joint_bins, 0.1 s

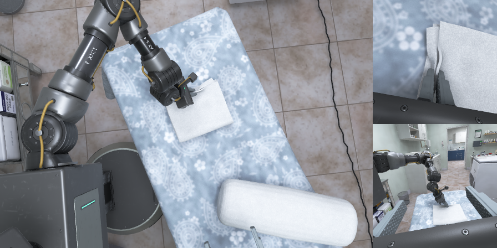R joints 67 39 -49 107 -43 37 -114, 479 -47 1176, -23 97 -7, 96 24 14, 110. L joints 87 65 -123 126 -45 -49 -29, 447 407 810, 49 12 -86, 24 -97 1, 6. Torso joints 719. Camera 393 186 1872, 1 9 -100, 99 -11 0

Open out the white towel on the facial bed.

128 128 128 128 128 128 128 255 133 126 128 130 119 130 137 13 128
